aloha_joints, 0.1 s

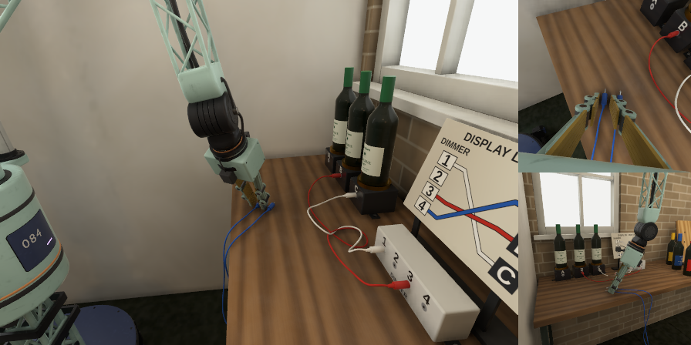R joints 4 47 123 -82 -24 -157, 744 90 29, 25 38 -89, 84 -55 0, 28. Torso joints 144. Camera 724 -607 466, 4 90 -44, 100 -7 -6
[0.062, 0.814, 2.148, -1.423, -0.411, -2.734, 0.16, 0.144]

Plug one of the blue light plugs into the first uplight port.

[0.062, 0.814, 2.149, -1.416, -0.410, -2.741, 0.16, 0.144]
